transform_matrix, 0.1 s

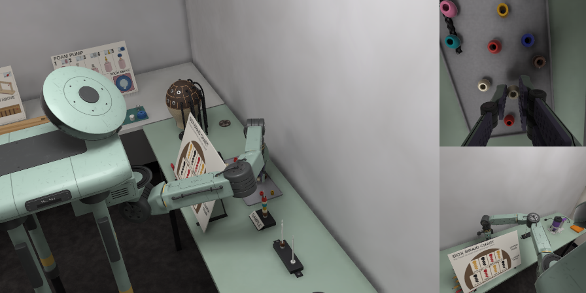R 743 159 828, 0 0 -100, 98 -17 0, 16. Base. Camera 117 -1300 2096, 25 78 -57, 93 -36 -9
matrix: 0.173 0.985 0.000 0.743 0.985 -0.173 -0.001 0.159 -0.001 0.000 -1.000 0.828; gripper: 0.016
base: 0.000 0.000 0.000

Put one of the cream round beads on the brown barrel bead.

matrix: 0.173 0.985 -0.003 0.742 0.985 -0.173 -0.001 0.126 -0.002 -0.003 -1.000 0.868; gripper: 0.000
